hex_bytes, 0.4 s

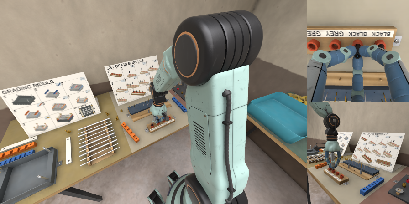R 30 578 417, 2 100 -1, -100 2 4, 6, tips 0 -12 146, 9 5 147, -10 5 146. Base. Camera 638, 0 71 71, 100 0 0

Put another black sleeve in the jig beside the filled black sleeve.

8058068A5800800800FFF800800800800800800800800800800800800
